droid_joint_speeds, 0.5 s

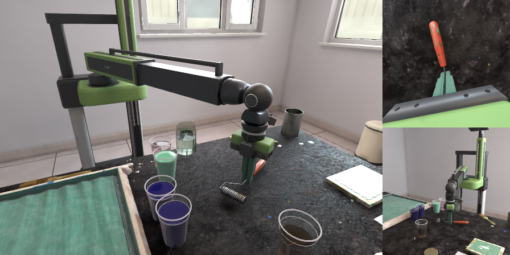R joints -22 367 0 -90 -96, 875 326 21, 0 0 -100, 89 46 0, 3. Torso joints 537. Camera 1306 -60 445, -83 38 -42, 41 91 0

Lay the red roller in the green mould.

[0.00, 0.001, 0.00, 0.00, 0.00, 1.00, 0.101]
